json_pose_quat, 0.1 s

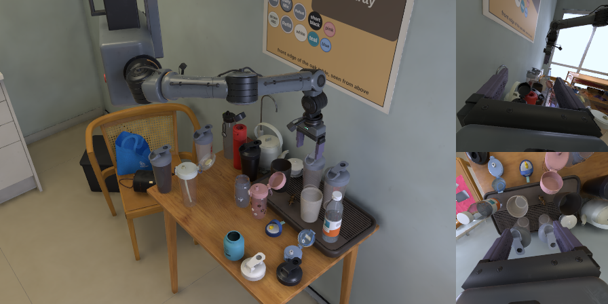R 598 -351 337, 0 0 -100, -43 90 0, 84. L 312 148 354, 70 -69 17, -70 -71 0, 94. Base. Camera 34 -1626 1410, 16 77 -62, 98 -21 -2
{"right": {"position": [0.598, -0.351, 0.337], "rotation": [0.000, 0.220, -0.976, 0.000], "gripper": 0.084}, "left": {"position": [0.312, 0.148, 0.354], "rotation": [0.290, 0.595, -0.246, 0.708], "gripper": 0.094}, "base": [0.000, 0.000, 0.000]}

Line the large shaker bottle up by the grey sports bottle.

{"right": {"position": [0.597, -0.351, 0.338]}, "left": {"position": [0.311, 0.147, 0.354]}, "base": [0.055, -0.005, 0.001]}
